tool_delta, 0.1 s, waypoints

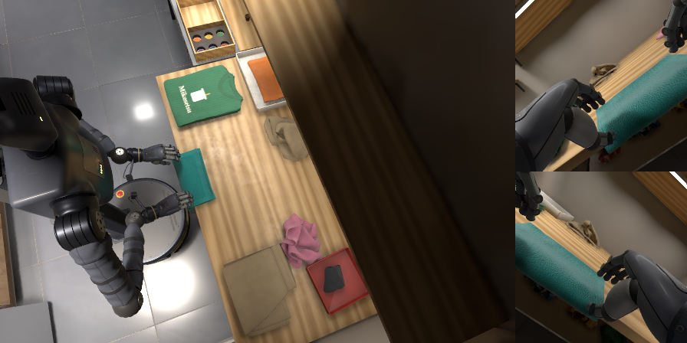R -229 1326 305, 50 82 28, 71 -57 40, 49, tips 15 15 125, 21 79 126, 4 79 126, -13 79 122, -27 81 110. L -292 1323 482, 57 82 9, -81 58 -14, 49, tips 15 -15 124, 21 -79 125, 4 -79 125, -13 -79 122, -28 -81 109. Base. Camera 2136, 7 95 32, 100 -7 0

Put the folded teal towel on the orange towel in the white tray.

R503477503470500500502t500499500i500501500m500501500r500501500l500500500 L503524505529500500502t500501500i500500500m500499500r500498500l500500500 B500500500
